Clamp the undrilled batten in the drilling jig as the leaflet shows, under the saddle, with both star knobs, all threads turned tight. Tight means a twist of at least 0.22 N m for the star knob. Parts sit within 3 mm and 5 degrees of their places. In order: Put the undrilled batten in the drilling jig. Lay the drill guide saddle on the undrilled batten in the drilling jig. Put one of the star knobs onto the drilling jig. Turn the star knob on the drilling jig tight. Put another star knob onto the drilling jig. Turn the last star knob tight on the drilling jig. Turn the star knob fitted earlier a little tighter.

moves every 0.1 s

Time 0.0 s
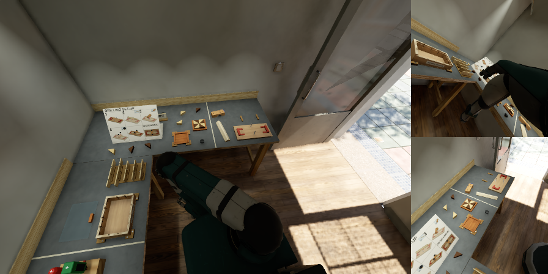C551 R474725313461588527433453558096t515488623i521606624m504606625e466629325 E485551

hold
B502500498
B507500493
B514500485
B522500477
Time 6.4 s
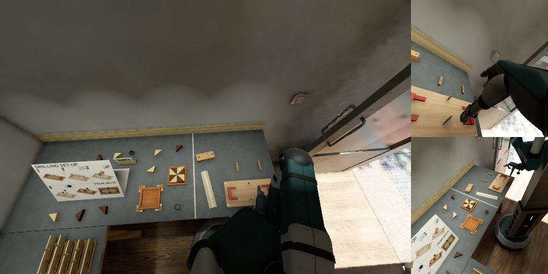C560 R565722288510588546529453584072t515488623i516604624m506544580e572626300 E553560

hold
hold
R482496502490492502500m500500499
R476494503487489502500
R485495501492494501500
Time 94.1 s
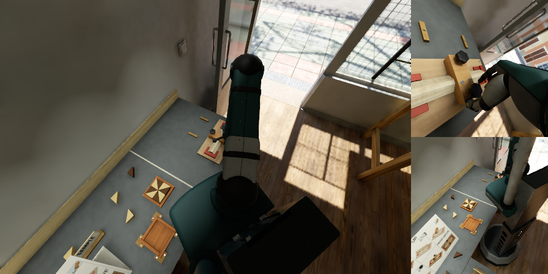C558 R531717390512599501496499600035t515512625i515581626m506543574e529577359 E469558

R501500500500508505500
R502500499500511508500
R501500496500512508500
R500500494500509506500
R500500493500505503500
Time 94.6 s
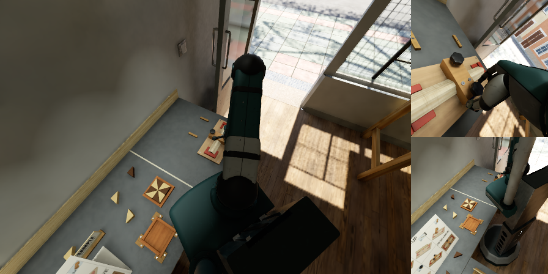C558 R531717388500600500513500599035t515512625i515581626m506543574e530576358 E469558

R504500491500503501500
R511500487500504500500
R512501482500504500500
R506501476
R495501476500499500500i500495500
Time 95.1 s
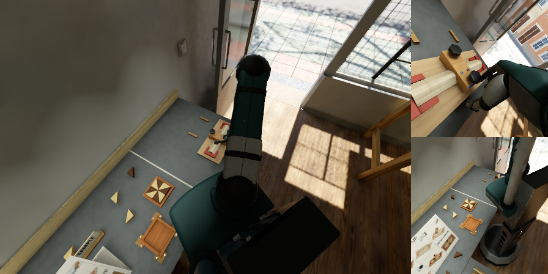C558 R534717380500600500518500598038t515512625i513587625m506543574e533577358 E469558

R484501481499496500500i501492500
R477500492499493500500i504491500
R472501507500492499500i504492500
R479501519500493499500
R492501526i501505501
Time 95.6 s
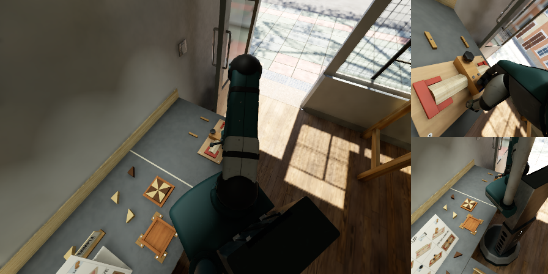C558 R526717380500600500509500600031t515512625i517573625m506543574e528577359 E469558

R505501525500500500500i500507501
R515501518500504500500i499509501
R521500507500506500500i499510500
R524500494500507500500i499506500
R517500483500505500500i498502500
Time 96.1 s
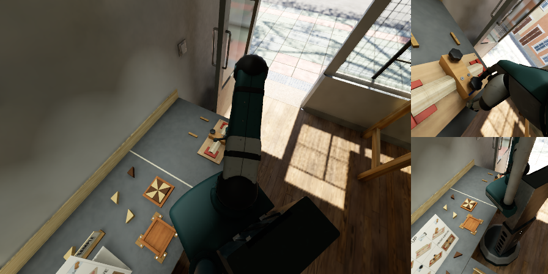C558 R533718384500600500517500599038t515512625i517587626m506543574e532577358 E469558

R505501476
R494501476499499500500i498495500
R484501481499496500500i500490500
R477501492500494500500i503487500
R472501506500492499500i504487500
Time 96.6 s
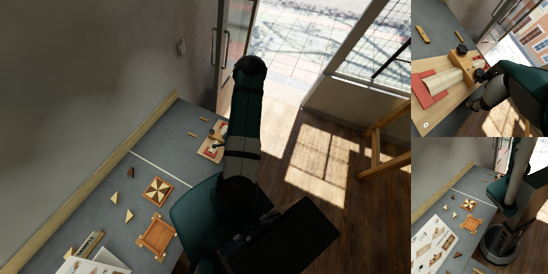C558 R528718377499600500514500599033t515512625i514577625m506543574e531578359 E469558

R475501520500492499500i503496500
R490501528
R506501526499500500500i501506501
R516501518499504500500i499509501
R521500506500506500500i499510501
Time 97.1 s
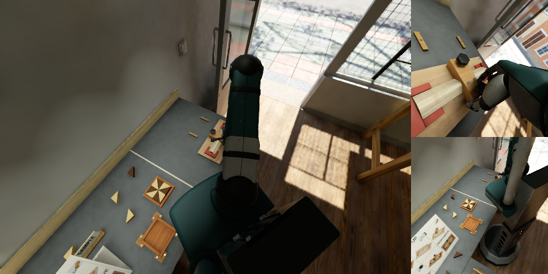C558 R530718387500600500513500599035t515512625i518580626m506543574e529577359 E469558

R524501493500506500500i498506500
R517500482500505500500i498502500
R505500475
R493500476500499500500i498495500
R483501483500496500500i499491500
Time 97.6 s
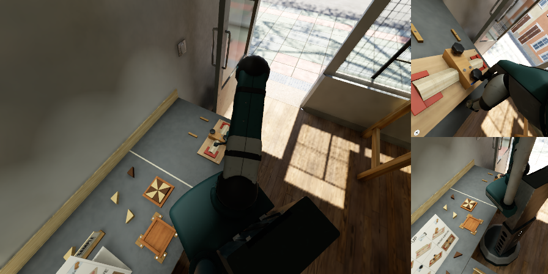C558 R532718377499600500518500598040t515512625i512590625m506543574e533578358 E469558

R477501494500493500500i503488501
R472501508500491499500i503489501
R477501521499493499500i502497500
R492501528i502504500
R506501525500500500500i501507500
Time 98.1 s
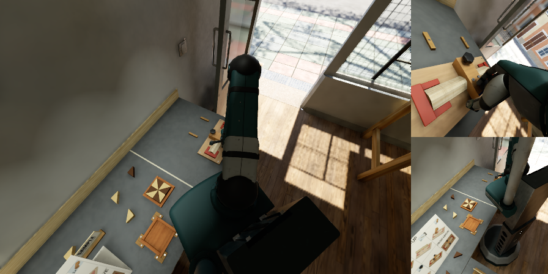C558 R526718383500600500510500600030t515512625i517571625m506543574e528577359 E469558

R516500518500504500500i499511501
R522500507500506500500i498513501
R526500493500507500500i498509500
R517500482500505500500i498503500
R504500475i497499500
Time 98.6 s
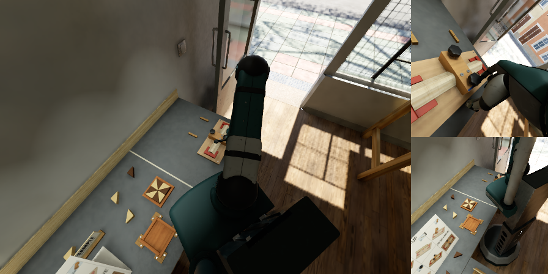C558 R534718382500600500518500598040t515512625i516590625m506543574e533577358 E469558

R492501477500499500500i497495500
R483501483500495500500i500490500
R477500495500493500500i503488500
R472501509500492499500i503489500
R477502522500493499500
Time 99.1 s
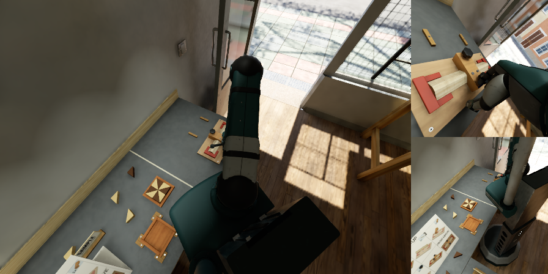C558 R527718379500600500511500599032t515512625i515573624m506543574e530578360 E469558

R493501528i502504501
R508500525499501500500i501507501
R517500517500504500500i499510501
R518500513500502498500i498511501
R513500513499496496500i498506500
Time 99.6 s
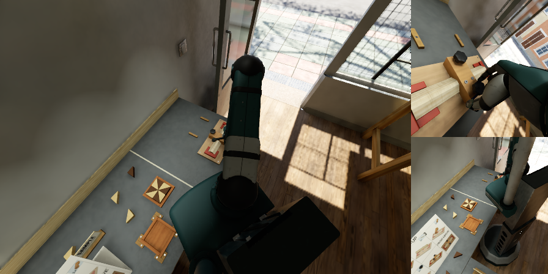C558 R530719388502600499511500599036t515512625i516583626m506543574e530578359 E469558

R504498512500490493500i497502500
R498498506500485490500i499499500
R497500501500485489500
R498500500501488492500i500497500
R499500500501492495500
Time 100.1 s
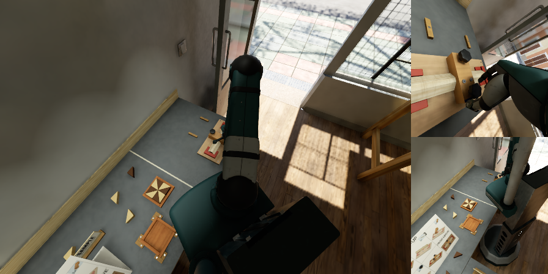C558 R531718390517598502488500599036t515512625i515582626m506543574e528578359 E469558

R499500500i500499500
hold
hold
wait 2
R493500496499513510500
R488501491499524519500
